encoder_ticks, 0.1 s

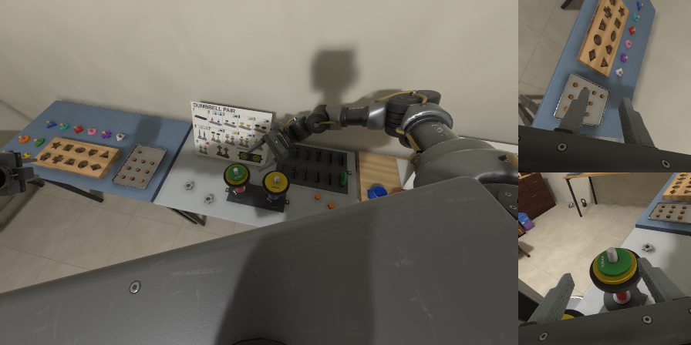R joints 66 39 -102 89 -22 36 -138, 469 -88 286, -20 89 -40, 98 22 0, 84. L joints 79 83 -92 106 -41 -34 1, 538 608 393, 65 28 -71, 76 -25 60, 40. Torso joints 930. Base. Head -14 62. Camera 113 -16 860, 46 -11 -88, -24 -97 0
2801,2495,892,3062,1796,2463,483,84,2946,2998,1003,3254,1577,1659,2054,40,930,0,0,2048,1891,2752

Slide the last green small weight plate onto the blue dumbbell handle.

2852,2592,877,3164,1746,2367,503,84,2946,2998,1003,3255,1576,1659,2055,40,929,0,0,2048,1891,2752
